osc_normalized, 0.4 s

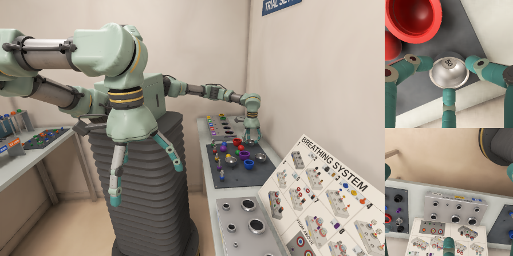R 330 -463 336, 0 0 -100, 0 100 0, 142, tips 0 -82 147, 71 41 147, -71 41 147. L 528 346 37, 0 0 -100, -33 95 0, 45, tips 0 31 146, 26 -15 146, -27 -15 146. Base. Camera 558 -761 583, -31 87 -39, 95 31 -5

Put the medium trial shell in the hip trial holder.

[0.000, 0.000, 0.000, 0.000, 0.000, 0.000, -1.00, 0.000, 0.000, 0.000, 0.000, 0.000, 0.000, 0.000, 0.000, 0.000, 0.001, 0.001, 0.077, 0.000, 0.002, -0.028, 0.59, 0.000, -0.029, -0.013, -0.033, 0.018, -0.012, 0.029, 0.015, -0.017, 0.000, 0.000, 0.000]
